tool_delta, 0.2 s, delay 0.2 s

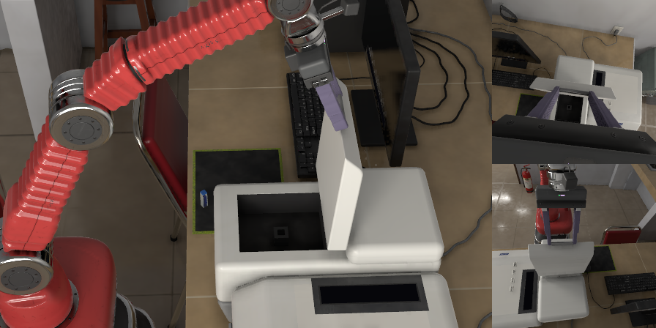R 168 994 1091, 37 93 2, 4 0 -100, 73. Camera 1523, 0 72 69, 100 0 0

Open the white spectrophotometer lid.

R506499500501502499492
